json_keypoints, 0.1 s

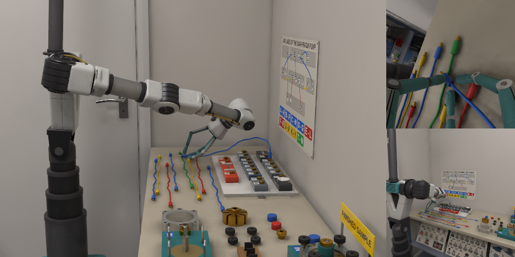R 496 142 19, -71 19 -68, 66 -16 -74, 21, tips 0 -17 199, 15 8 199, -15 9 200. Base. Camera 351 -1933 583, 8 97 -21, 100 -8 0
{"arm": {"points": [581.7, 119.0, 99.9, 482.7, 144.9, 33.9, 509.8, 138.1, 3.5], "thumb": [0.0, -17.2, 199.5], "index": [14.7, 7.7, 199.3], "middle": [-15.1, 8.9, 199.7]}, "base": [0.0, 0.0, 0.000]}

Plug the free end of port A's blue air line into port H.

{"arm": {"points": [581.0, 119.5, 97.3, 481.9, 145.4, 31.3, 509.4, 138.5, 0.6], "thumb": [0.0, -17.0, 199.4], "index": [14.8, 9.2, 199.7], "middle": [-15.2, 9.0, 199.8]}, "base": [-0.2, 0.0, 0.000]}
